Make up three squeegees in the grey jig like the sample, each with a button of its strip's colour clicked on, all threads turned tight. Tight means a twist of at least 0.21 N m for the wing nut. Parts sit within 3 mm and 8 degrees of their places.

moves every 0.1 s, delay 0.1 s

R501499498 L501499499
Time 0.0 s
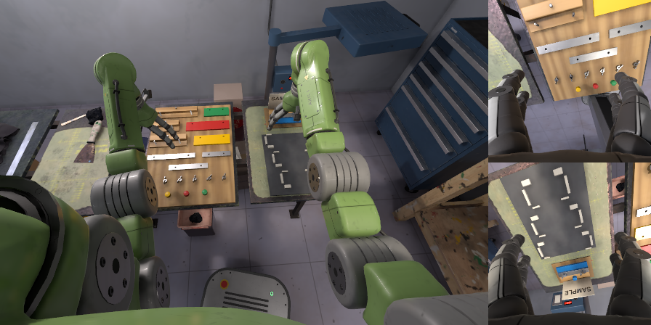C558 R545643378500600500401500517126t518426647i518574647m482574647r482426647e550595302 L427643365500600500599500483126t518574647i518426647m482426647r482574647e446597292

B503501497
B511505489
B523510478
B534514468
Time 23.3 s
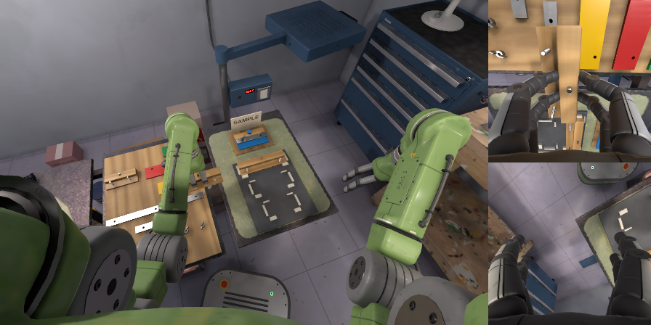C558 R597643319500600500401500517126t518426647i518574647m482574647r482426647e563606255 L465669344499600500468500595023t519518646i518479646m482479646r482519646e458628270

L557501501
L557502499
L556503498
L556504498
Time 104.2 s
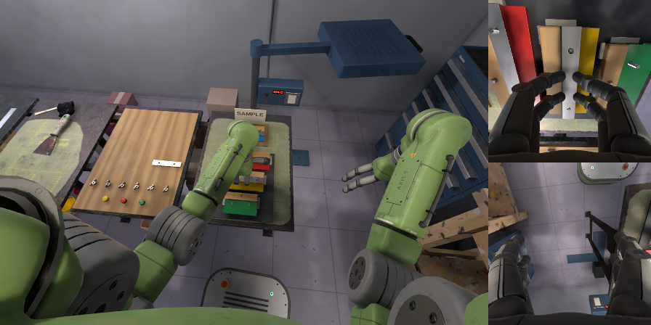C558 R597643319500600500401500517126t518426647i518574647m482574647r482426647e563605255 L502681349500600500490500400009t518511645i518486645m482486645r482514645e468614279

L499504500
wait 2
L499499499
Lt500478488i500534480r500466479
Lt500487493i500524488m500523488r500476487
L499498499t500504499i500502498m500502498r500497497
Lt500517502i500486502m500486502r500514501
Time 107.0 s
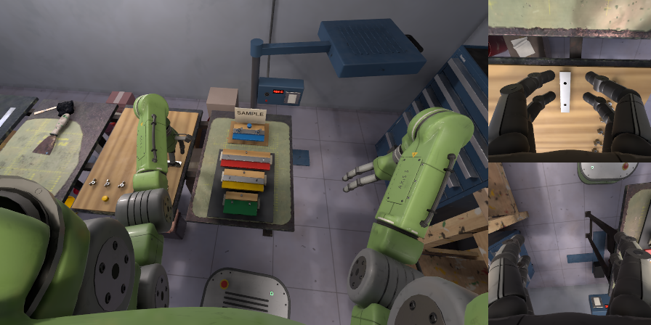C558 R597642319500600500401500517126t518426647i518574647m482574647r482426647e563605255 L435673366501600499490499401043t518530646i518471646m482470647r482530646e449613291

L476507505
L485505503
L492503501
L497500501
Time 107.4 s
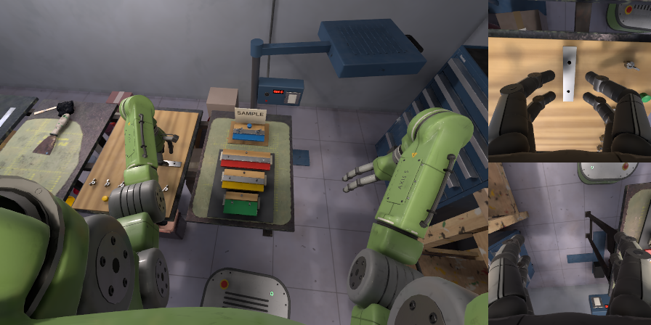C558 R597642319500600500401500517126t518426647i518574647m482574647r482426647e563605255 L424677369500600500491500400043t518530646i518471646m482470647r482530646e445613295

hold
L500499499
hold
hold
hold
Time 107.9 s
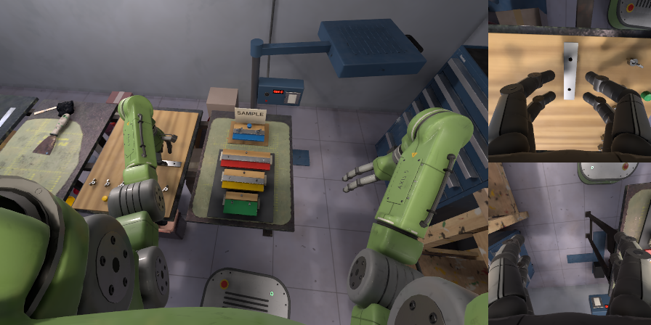C558 R597642319500600500401500517126t518426647i518574647m482574647r482426647e563605255 L423677370500600500491500400043t518530646i518471646m482470647r482530646e445613295

L501499499
L502499499
hold
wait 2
L500508498t500496500i500505500m500505500r500496500
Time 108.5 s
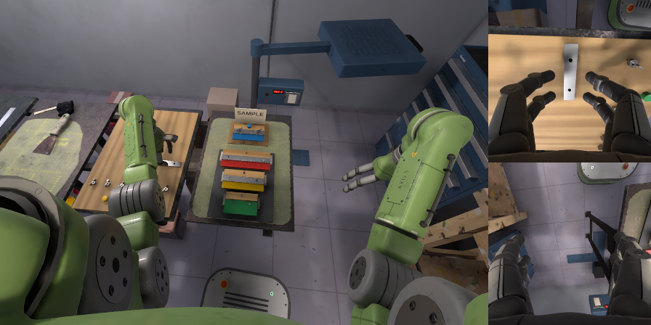C558 R597642319500600500401500517126t518426647i518574647m482574647r482426647e563605255 L424677370500600500491500400043t518530646i518471646m482470647r482530646e445613295

L500516498500501500500
L500518498t500496500m500505500r500496500
L500516499t500496500i500504500m500505500r500496500
L500514499t500496500i500504500m500505500r500496500
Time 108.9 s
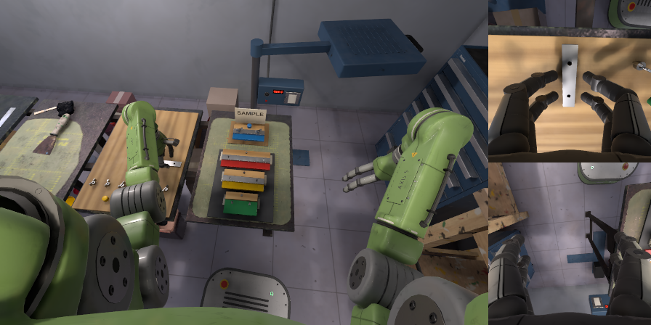C558 R597642319500600500401500517126t518426647i518574647m482574647r482426647e563605255 L424683369500600500490500401034t518526646i518475646m482475647r482526646e445615295

L500510499t500496500i500504500m500505500r500496500
L500505499t500496500i500504500m500505500r500496500
Lt500496500i500504500m500505500r500496500
L500500498t500496500i500504500m500505500r500496500
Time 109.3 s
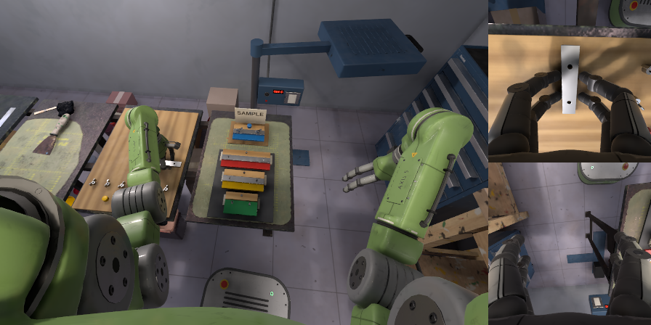C558 R597642319500600500401500517126t518426647i518574647m482574647r482426647e563605255 L424687369500600500490500401024t518520646i518480646m482481647r482521646e445616295

Lt500496500i500504500m500505500r500496500
Lt500497499i500506498m500507498r500495499
Lt500487494i500521490m500522490r500480491
Lt500477488i500534481m500534480r500467482
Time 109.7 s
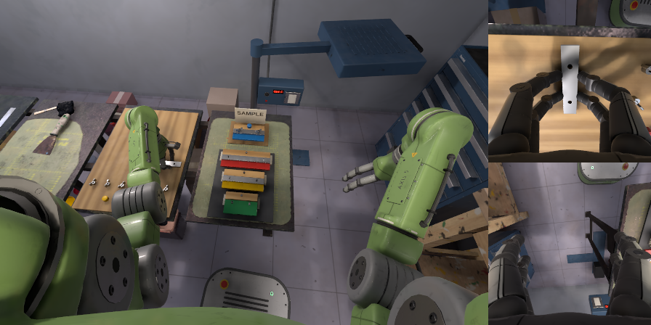C558 R597642319500600500401500517126t518426647i518574647m482574647r482426647e563605255 L424687369500600500490500401020t518518646i518482646m482483647r482519646e445616295

Lt500474487i500537479m500537478r500463479
Lt500480490i500529483m500531482r500468483
Lt500480490i500530483m500532481r500467482
Lt500479489i500531481m500533480r500466481
L500502499
L500500499
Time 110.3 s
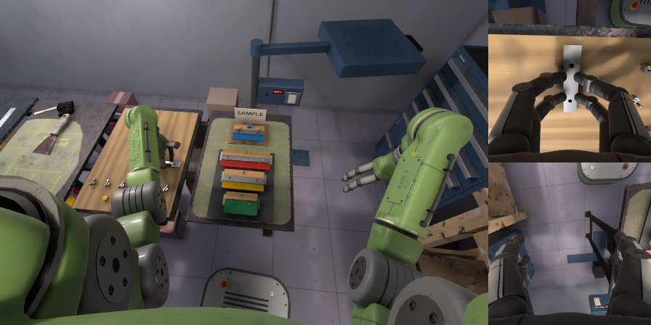C558 R597642319500600500401500517126t518426647i518574647m482574647r482426647e563605255 L423686370500600500490500401009t518513644i518488644m482488645r482516645e445616296

L500497499
L500488499
L502476498
L509465493
L518462487
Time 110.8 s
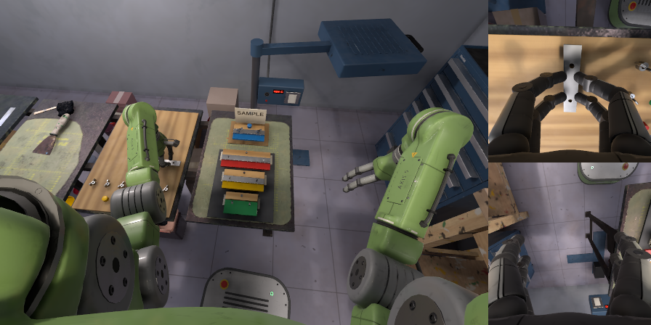C558 R597642319500600500401500517126t518426647i518574647m482574647r482426647e563605254 L424682369500600500490500401009t518513644i518488644m482488645r482516645e445614294

L531472479
L542484472
L547493468
L548495468e516503468
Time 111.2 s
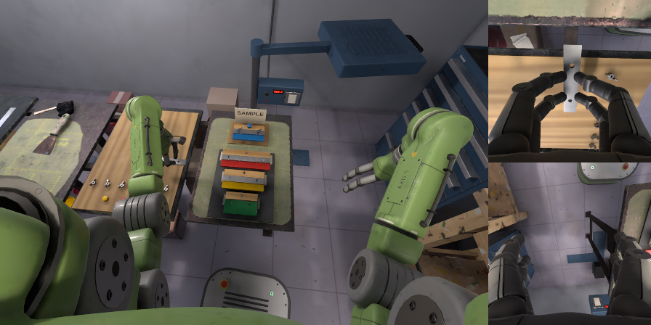C558 R597642319500600500401500517126t518426647i518574647m482574647r482426647e563605255 L435671362500600501490501401009t518513644i518488644m482488645r482516645e450612285

L548497468e514503469
L548498468e511502470
L547499468e509503472
L548501467e506504473
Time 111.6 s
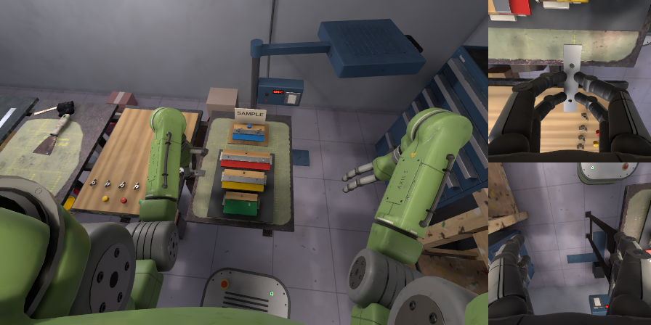C558 R597643319500600500401500517126t518426647i518574647m482574647r482426647e563605255 L455669349499600501490501401009t518513644i518488644m482488645r482516645e456614272

L548502467e504503475
L547503467e501503478
L547505467e500505481
L546506467e498504485
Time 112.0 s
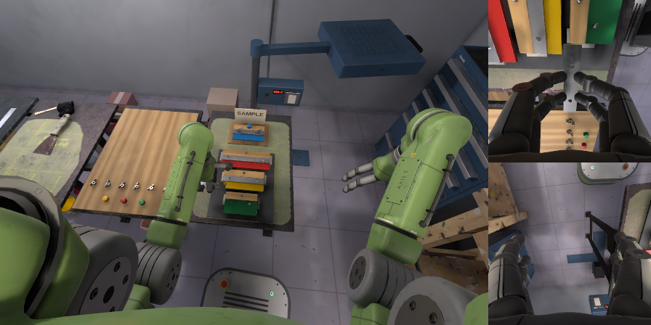C558 R597642319500600500401500517126t518426647i518574647m482574647r482426647e563605255 L474670336499600501490501401009t518513644i518488644m482488645r482516645e458615261

L543507469e498501488
L539507472e498500492
L531506477e498500496
L523505482e499500498
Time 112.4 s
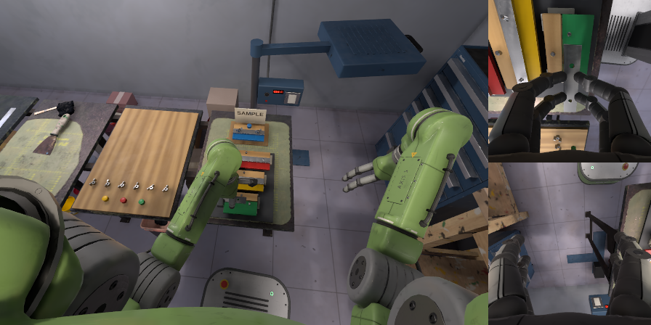C558 R597642320500600500401500517126t518426647i518574647m482574647r482426647e563605255 L492672324499600501490500401009t518513644i518488644m482488645r482516645e457616255

L515503488e500500499
L509502493e500500500
Le500500501
hold
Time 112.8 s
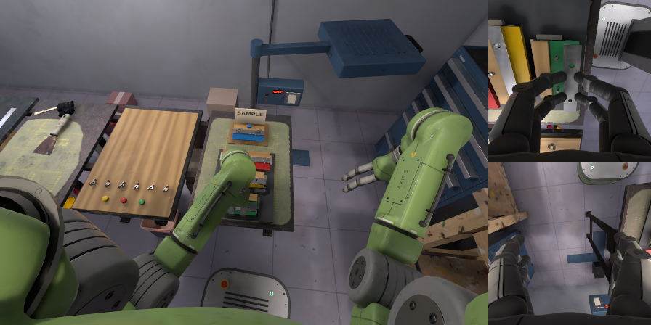C558 R597642320500600500401500517126t518426647i518574647m482574647r482426647e563605255 L499674318499600500490500400009t518513644i518488644m482488645r482516645e457616254

hold
hold
hold
L499500499
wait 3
L500501506
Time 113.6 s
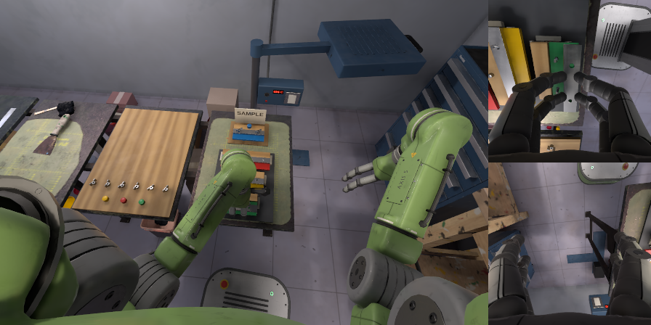C558 R597642319500600500401500517126t518426647i518574647m482574647r482426647e563605255 L499674318500600500490500401009t518513644i518488644m482488645r482516645e457616254

L500502512500499500500
L501502514
L501502511
L500503507
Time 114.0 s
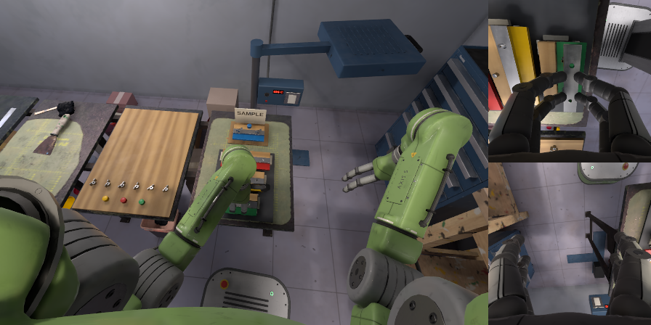C558 R597642320500600500401500517126t518426647i518574647m482574647r482426647e563605255 L500675322500600500491500400009t518513644i518488644m482488645r482516645e459617258

L500504504
L500504502
L500504501
L499506500
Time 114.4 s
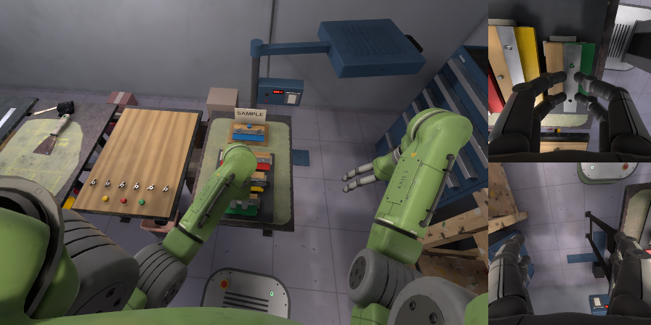C558 R597642319500600500401500517126t518426647i518574647m482574647r482426647e563605255 L500677325500600500491500400009t518513644i518488644m482488645r482516645e460617259

L499506499
hold
L500501499
hold
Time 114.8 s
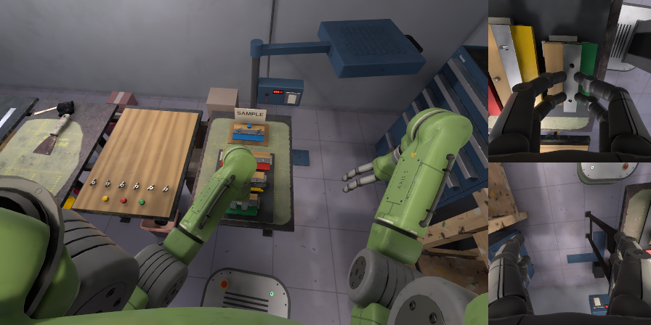C558 R597642319500600500401500517126t518426647i518574647m482574647r482426647e563605255 L500679325500600500491500400009t518513644i518488644m482488645r482516645e460618259

hold
L499501499
L499504499
L500506499
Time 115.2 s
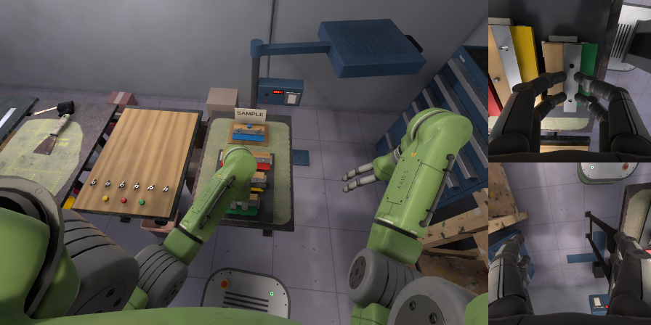C558 R597642319500600500401500517126t518426647i518574647m482574647r482426647e563605255 L500680325500600500491500400009t518513644i518488644m482488645r482516645e460618259

L500507499
hold
hold
hold
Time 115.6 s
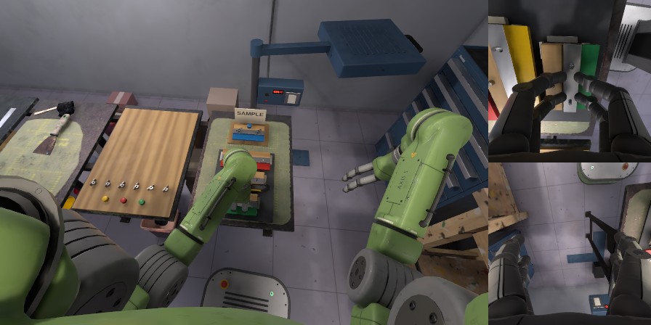C558 R597642319500600500401500517126t518426647i518574647m482574647r482426647e563605255 L500682325500600500491500400009t518513644i518488644m482488645r482516645e460619259

hold
Lt500482490i500528484m500529482r500469483
L499499500t500492497i500514494m500515493r500483493
L499498500t500505501i500496501m500496500r500501500
Lt500510503i500489503m500489502r500507502
L500497499t500511503i500487503m500487502r500508502
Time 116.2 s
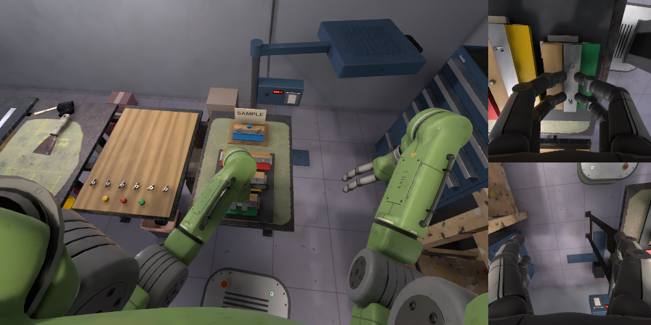C558 R597642319500600500401500517126t518426647i518574647m482574647r482426647e563605255 L500682325500600500491500400012t518515644i518487644m482487645r482516645e460619259

L500495499t500506502i500491502m500491502
L498487500t500501500i500497500m500497500r500503500
L495480502500498500500
L484477509500492500500
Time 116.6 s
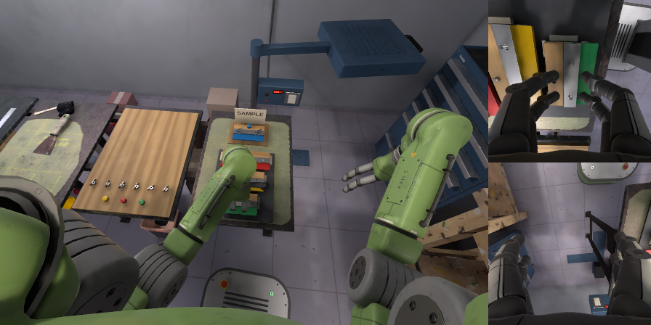C558 R597642319500600500401500517126t518426647i518574647m482574647r482426647e563605255 L500678325500600500491500400030t518523647i518477647m482477647r482523647e460618259

L473480517500485500500
L463486523500481500500r500499500
L457492525500479500500
L453496524500478500500e498500510
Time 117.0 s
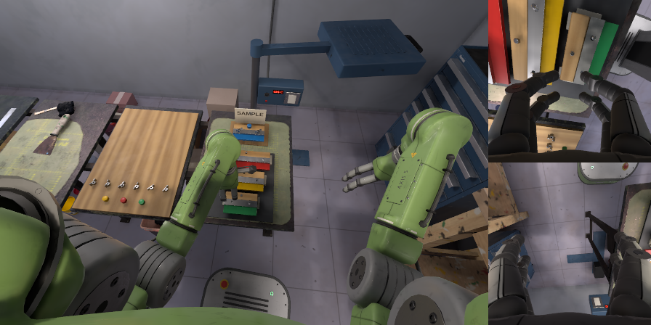C558 R597642320500600500401500517126t518426647i518574647m482574647r482426647e563605255 L488671333500600500513500401030t518523647i518477646m482477646r482523647e459615261

L451497520500479501500e497501510
L450498516500479501500e496500508
L449499512501479501500e495499507
L448500508501479501500e494500505
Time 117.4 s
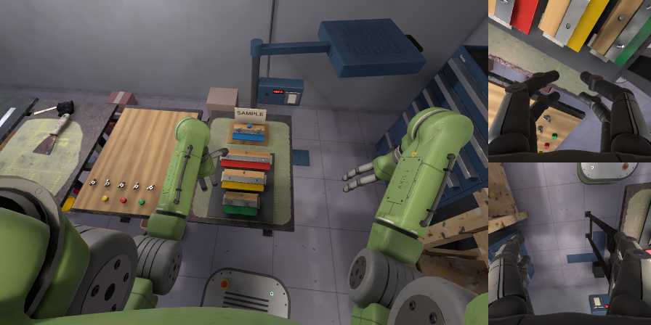C558 R597642319500600500401500517126t518426647i518574647m482574647r482426647e563605255 L468670341501600499542499409030t518523647i518477646m482477646r482523647e458614265

L448502504500479501500e493501504
L448506499500479501500e493502502
L450509496500480501500e493503500
L455511494501480501500e494504500
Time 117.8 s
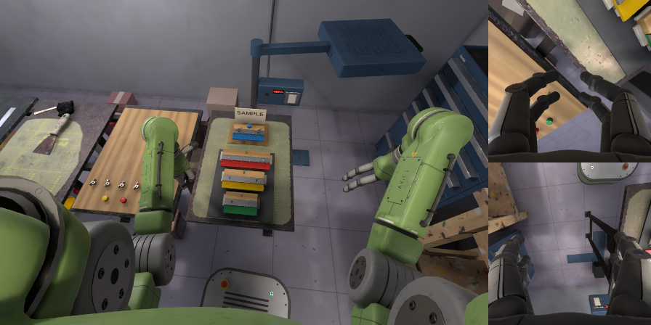C558 R597642319500600500401500517126t518426647i518574647m482574647r482426647e563605255 L446671343501600499568499426030t518523647i518477646m482477646r482523647e455614267

L461512493501481501500e495505500
L469511493500485501500e496504500
Re500499501 L478507495500489501500e497504501
L486504496500493501500
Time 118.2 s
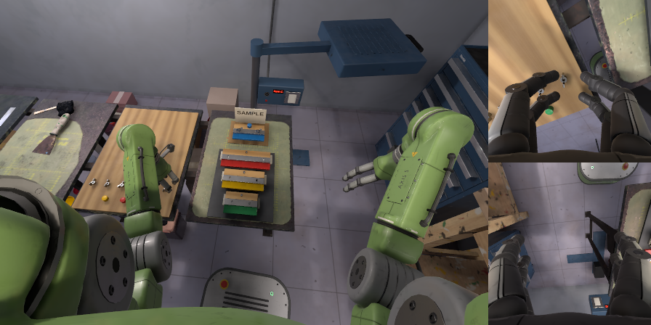C558 R597642319500600500401500517126t518426647i518574647m482574647r482426647e563605255 L431676340501600500583499445030t518523647i518477646m482477646r482523647e453615267

L492503498500496501500
L497502498
hold
hold
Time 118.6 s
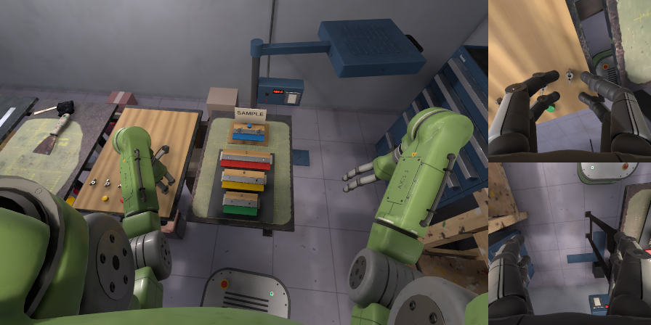C558 R597642319500600500401500517126t518426647i518574647m482574647r482426647e563605255 L428677340500600499586500449030t518523647i518477646m482477646r482523647e452617267

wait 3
L500505500t500495500i500505500m500504500r500495500
L500510500
L500513500t500495500i500505500m500504500r500495500
L500513500501499500500t500495500i500505500m500504500r500495500
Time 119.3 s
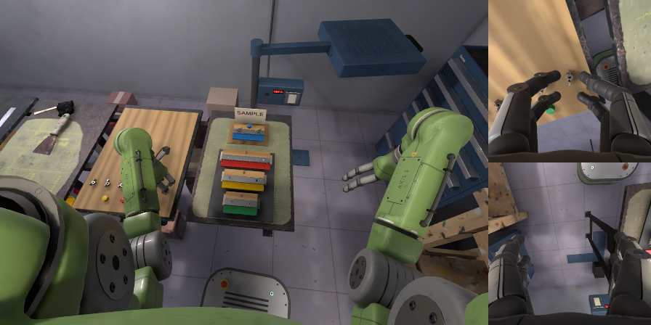C558 R597642319500600500401500517126t518426647i518574647m482574647r482426647e563605255 L428679340500600499586500449023t518519647i518480646m482480646r482519647e452617267

L500511499t500495500i500505500m500504500r500495500
L501509499t500495500i500505500m500504500r500495500
L500507499t500495500i500505500m500504500r500495500
L500507499t500495500i500505500m500504500r500495500
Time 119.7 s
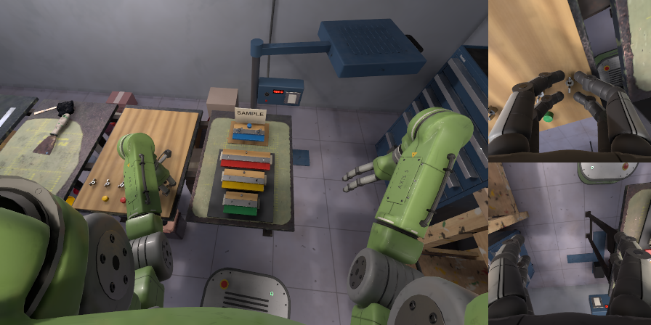C558 R597642319500600500401500517126t518426647i518574647m482574647r482426647e563605255 L428684340500600500586500450011t518513647i518486647m482484646r482514647e452619267

Lt500495500i500505500m500504500r500495500
Lt500495500i500505500m500504500r500495500
L500499500i500505500m500504500r500495500
Lt501500500i500500499m500505501r500496500
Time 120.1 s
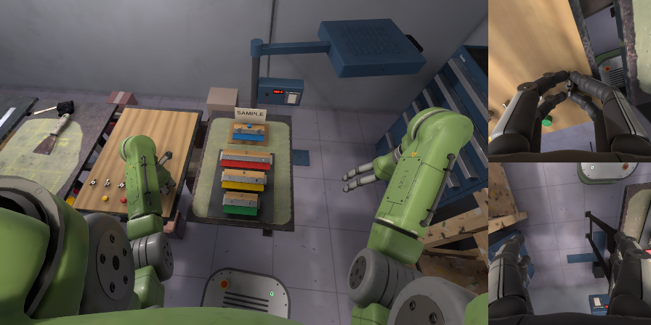C558 R597642319500600500401500517126t518426647i518574647m482574647r482426647e563605255 L428686340500600500586500450001t518507647i518490647m482489646r482508647e452620267

Lt500501499i500500499m500505500r500499499
L500498499t500496498i500506498m500503498r500496498
L500489499t500492497i500511496m500507496r500491496
L501477500
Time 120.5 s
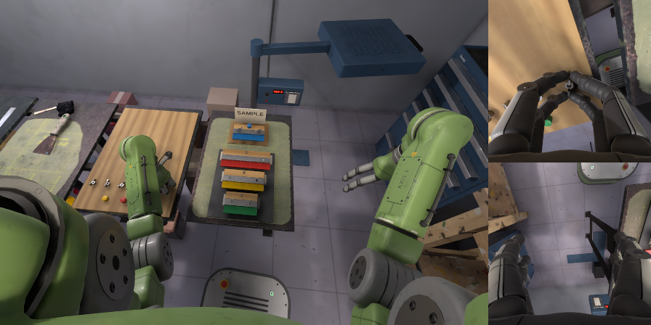C558 R597642319500600500401500517126t518426647i518574647m482574647r482426647e563605255 L428686340500600500586500450000t518507647i518491647m482492647r482507647e452620267

L509466502500502500500
L520463505500503500500i500510496m500507496r500492496
L535471510499506500500t500493497i500511496m500509496r500491496
L547485513499508500500t500492496i500513494r500490495
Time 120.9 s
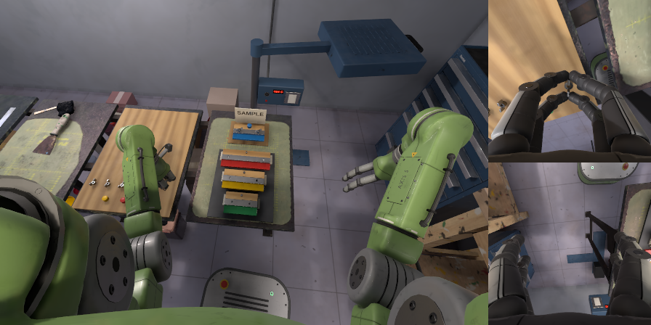C558 R597642319500600500401500517126t518426647i518574647m482574647r482426647e563605255 L432674341500600501585501448000t519506647i518492647m482492646r482505646e453615267

L554493515500508499500t499491496m500510495r500489495
L555496516500508499500
L555496516500509499500r500490495
L554497516500509499500
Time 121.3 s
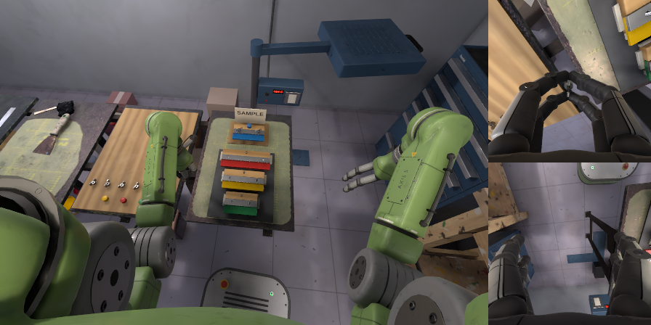C558 R597642319500600500401500517126t518426647i518574647m482574647r482426647e563605255 L453670348499600500579500439000t519505646i518492647m482492646r482504646e456612271

L555498516500508499500e513499521
L555500516500508499500e515500522
Re500500501 L554501516501508499500e517499523
L553502516501508499500e519496524
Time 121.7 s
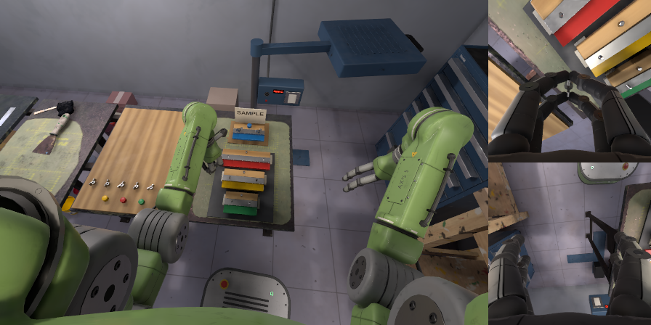C558 R597642319500600500401500517126t518426647i518574647m482574647r482426647e563605255 L476669354499600499571500429000t518505647i518492647m482492646r482504646e461611279

Re500499501 L554504515500508499500e522496525
L553506515500508499500
L550507515501508499500
L544507513501508499500
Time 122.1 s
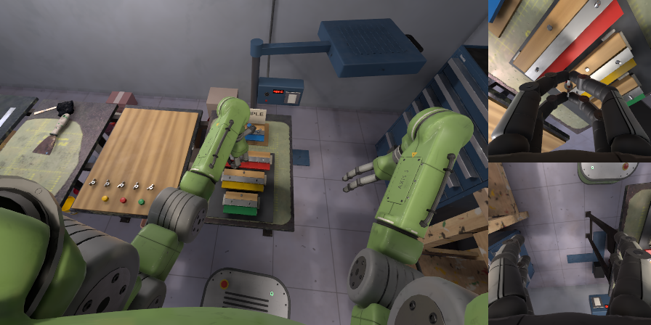C558 R597642319500600500401500517126t518426647i518574647m482574647r482426647e563605255 L498671361499600499562500422000t518505647i518492647m482492646r482504646e470609290

L535506510501507499500
L525504507501505499500
L516503505
L509501502t500493497i501511496m501508497r501492497
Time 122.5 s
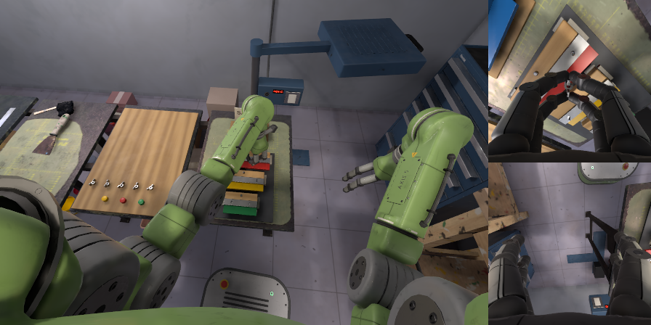C558 R597642319500600500401500517126t518426647i518574647m482574647r482426647e563605255 L514674366500600499554500416000t518505647i518492647m482492646r482504646e478607297

L503500501t500494498i501509497m501507498r501494498
L500500500500501500500
Lt499493497i501509496m501507497
L499499499i501510496m501507497r501493497
